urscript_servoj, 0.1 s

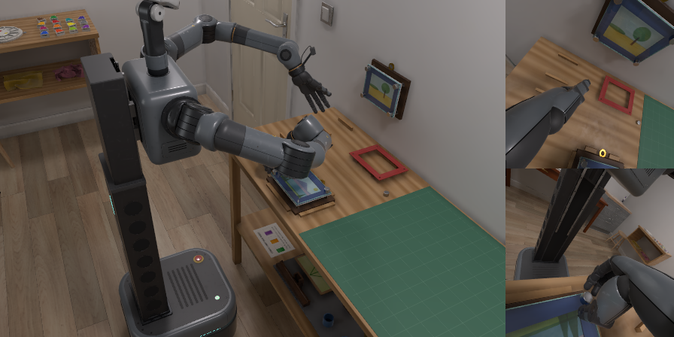R joints 62 62 -82 96 -60 71 76, 405 -113 857, 0 0 -100, -74 67 0, 27, tips 17 25 124, 26 69 125, 6 68 124, -13 41 60. L joints 83 55 -82 82 -73 46 -84, 626 -20 1029, -9 -86 -50, -65 -33 68, 27, tips 58 -103 74, 33 -140 101, 6 -153 101, -22 -144 97. Torso joints 646. Base. Camera -223 -1243 1867, 34 71 -61, 91 -43 0
servoj([1.0753, 1.0854, -1.4318, 1.6734, -1.0495, 1.2458, 1.3200]) # right
rq_move(183) # right
set_thumb([0.017, 0.025, 0.124]) # right
set_index([0.026, 0.069, 0.125]) # right
set_middle([0.006, 0.068, 0.124]) # right
set_ring([-0.013, 0.041, 0.060]) # right
servoj([1.4487, 0.9630, -1.4321, 1.4367, -1.2654, 0.8048, -1.4639]) # left
rq_move(184) # left
set_thumb([0.058, -0.103, 0.074]) # left
set_index([0.033, -0.140, 0.101]) # left
set_middle([0.006, -0.153, 0.101]) # left
set_ring([-0.022, -0.144, 0.097]) # left
set_torso([0.646])
set_base([0.000, 0.000, 0.0000])

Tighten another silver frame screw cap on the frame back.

servoj([1.1584, 0.9444, -1.4692, 1.5693, -1.1263, 1.4855, 1.0245]) # right
rq_move(185) # right
set_thumb([0.017, 0.026, 0.124]) # right
set_index([0.026, 0.068, 0.125]) # right
set_middle([0.006, 0.070, 0.124]) # right
set_ring([-0.013, 0.040, 0.065]) # right
servoj([1.4475, 0.9634, -1.4314, 1.4365, -1.2642, 0.8047, -1.4659]) # left
rq_move(185) # left
set_index([0.034, -0.142, 0.097]) # left
set_middle([0.006, -0.152, 0.102]) # left
set_base([0.000, 0.000, -0.0003])
